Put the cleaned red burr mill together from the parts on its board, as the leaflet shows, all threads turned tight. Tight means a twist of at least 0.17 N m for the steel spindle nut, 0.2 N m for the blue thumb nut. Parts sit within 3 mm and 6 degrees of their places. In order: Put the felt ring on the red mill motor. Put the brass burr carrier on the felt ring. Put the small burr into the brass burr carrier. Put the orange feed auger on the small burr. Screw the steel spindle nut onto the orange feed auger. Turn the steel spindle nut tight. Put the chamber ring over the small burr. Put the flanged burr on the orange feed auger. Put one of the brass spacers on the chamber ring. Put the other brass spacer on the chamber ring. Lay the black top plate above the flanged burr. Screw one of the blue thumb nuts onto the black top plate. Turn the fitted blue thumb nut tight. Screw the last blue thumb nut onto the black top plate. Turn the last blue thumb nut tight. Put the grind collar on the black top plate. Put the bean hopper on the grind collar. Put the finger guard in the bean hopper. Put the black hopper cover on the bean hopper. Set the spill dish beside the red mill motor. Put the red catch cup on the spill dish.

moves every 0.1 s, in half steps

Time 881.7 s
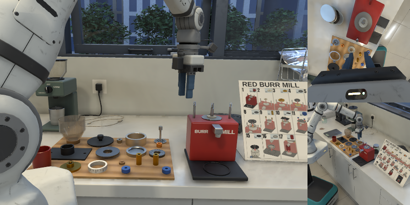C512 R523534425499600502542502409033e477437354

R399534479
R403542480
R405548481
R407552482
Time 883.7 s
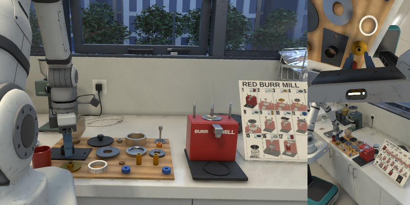C512 R437575408500600500541500409033e442436362

R503516500500502500500
R506534498
R504540499
R503538500
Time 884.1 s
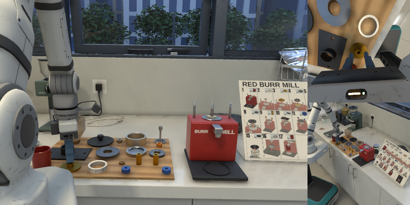C512 R438581408500600500541500409033e442439366

R500530500
R500520500
R500510500
hold
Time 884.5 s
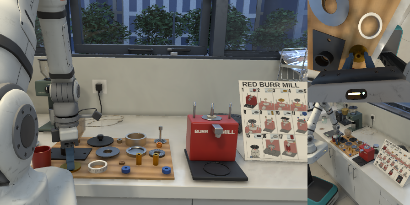C512 R438585408500600500541500409033e442442371

hold
R500500500500500500479
hold
hold
hold
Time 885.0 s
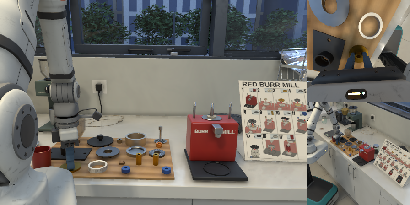C512 R438586408500600500541500409021e442442371

hold
hold
R500496500
R500488500
R500476500
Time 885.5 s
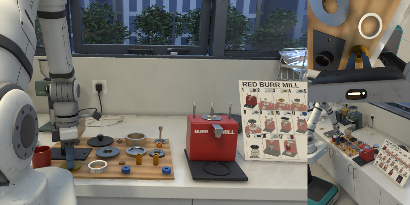C512 R438585408500600500541500409020e442442370

R500464500
R502460499
R500474500
hold
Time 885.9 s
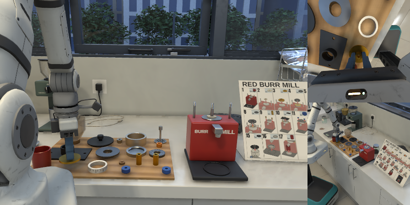C512 R438578408500600500541500409020e443438364

hold
hold
R527484504
R557468511
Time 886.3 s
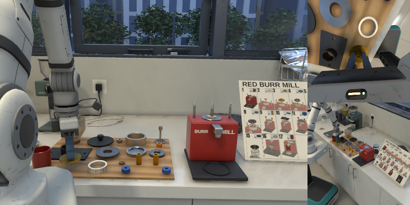C512 R440577408500600500541500409020e444437364

R581454515
R592448519
R597444520
R600444520
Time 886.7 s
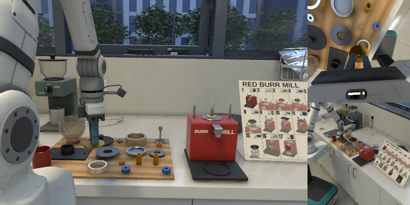C512 R459566412499600500541500409020e453434357

R599444521
R599444521
R597444520
R597444520
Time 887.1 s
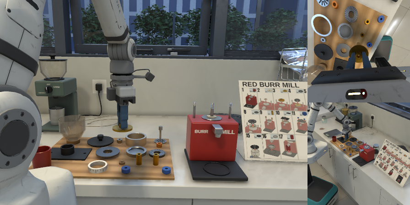C512 R480554416499600500541500409020e461432352

R599444521
R597444520
R597444520
R597444520
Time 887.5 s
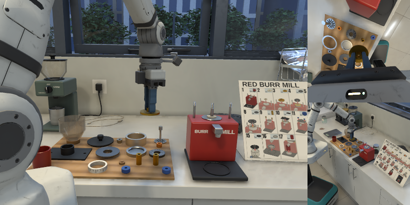C512 R501542420499600500541500409020e468433351

R600450520
R603458520
R604468522
R607476522
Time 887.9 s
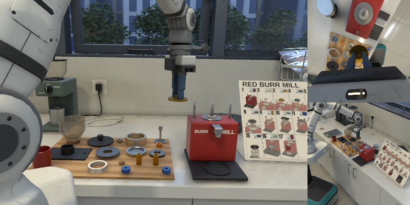C512 R523533425499600500541500409020e477437355

R610488522
R606498520
R588504517
R565504514
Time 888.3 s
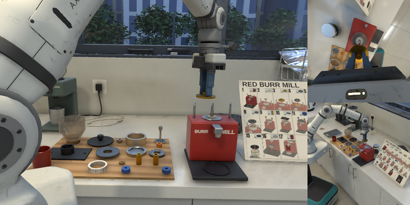C512 R545532429499600500541500409020e490446361

R535502508
hold
hold
hold
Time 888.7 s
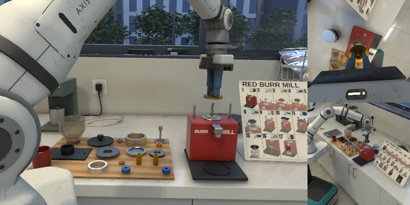C512 R550532430500600500541500409020e492449363

R500498500
hold
R500510500
R500530500
R503540500
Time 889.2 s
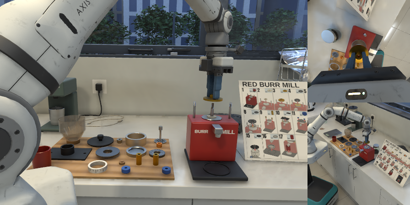C512 R550535430500600500541500409020e493449363

R503536500
R500532500
R499532498
R499532498
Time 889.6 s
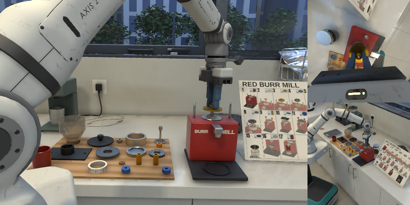C512 R550543431500600500541500409020e494452365

R500530500
R500520500
hold
hold
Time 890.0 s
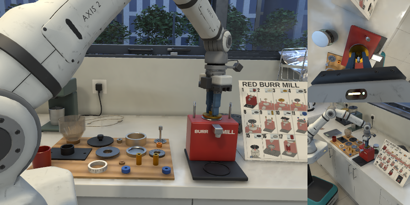C512 R550548430500600500541500409020e495453366

hold
hold
R500500500502500499510
hold
hold
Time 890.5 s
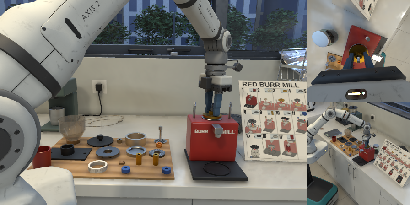C512 R550548430500600501541500409030e495453366

hold
hold
hold
R499470498
R497440500500500500539
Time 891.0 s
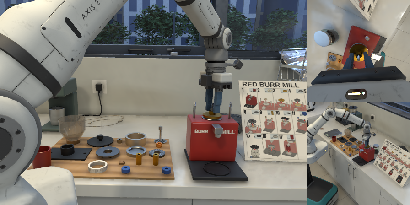C512 R550544430500600501541500409030e495452365

R490422500
R476428502
R444470504
R415518506
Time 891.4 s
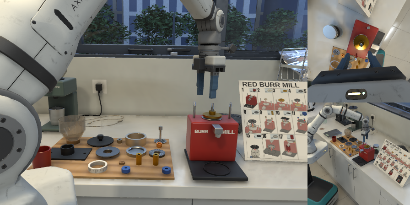C512 R542534431500600501541501409061e489446362

R404548508
R404556508
R404558505498500501500
R405560506
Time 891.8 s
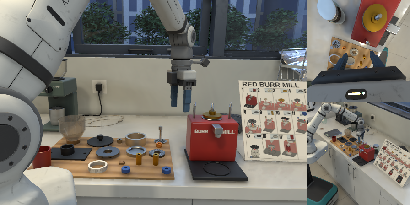C512 R521546433500600500541500409069e480443363

R415570506
R428582503
R453594502
R471600502
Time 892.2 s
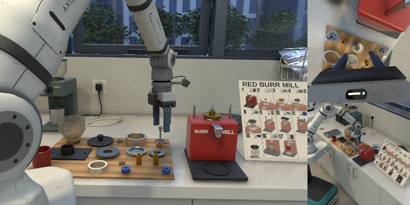C512 R507565433500600500541500409069e477446369

R484588502
R490566500
R494534499
R499512498
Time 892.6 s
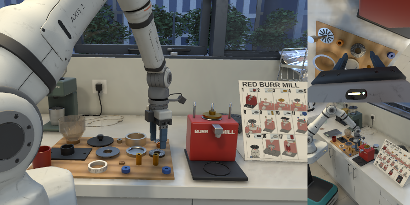C512 R505577434500600500541500409069e478452376

R500500500
R500498500500498500500
R500498500
hold
R500502500
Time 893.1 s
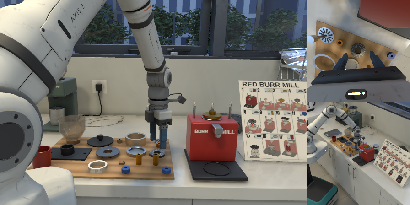C512 R505577434500600500541500409069e478452376

R498524501
R497544502500502500500
R497546502
R498532501
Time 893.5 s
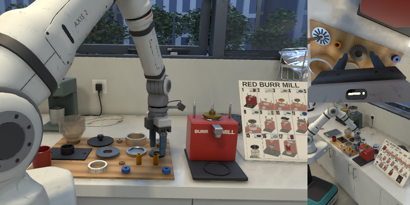C512 R505585434500600500541500409069e480456379

R499516498
hold
R500500500
R500500500500500500479
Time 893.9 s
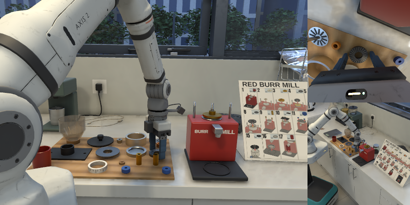C512 R505587434500600500541500409069e480457380

hold
hold
hold
hold
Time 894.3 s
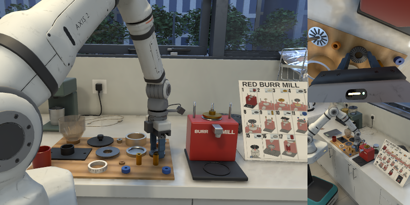C512 R505587434500600500541500409053e480457380

hold
R500498500
R500488500
R500476500
R500464500
